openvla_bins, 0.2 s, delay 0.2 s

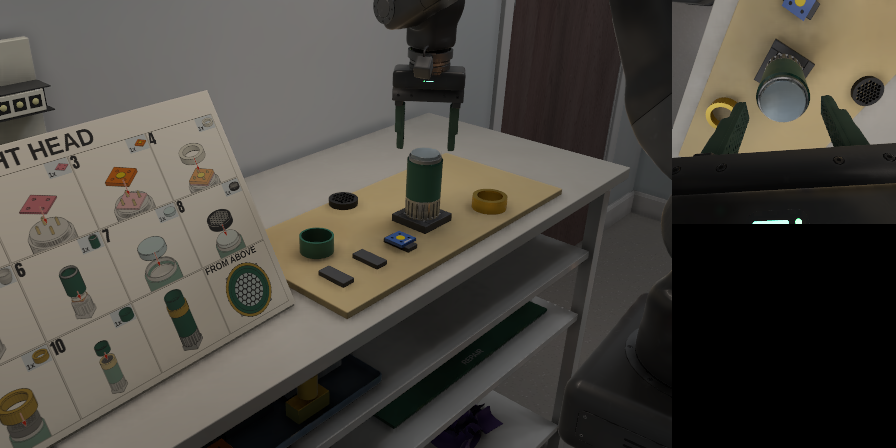R 147 -135 1169, 1 89 45, -99 -6 13, 71. Base. Camera 560, 0 -89 -45

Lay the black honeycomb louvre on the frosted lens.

99 128 144 128 122 125 165 128 128 128
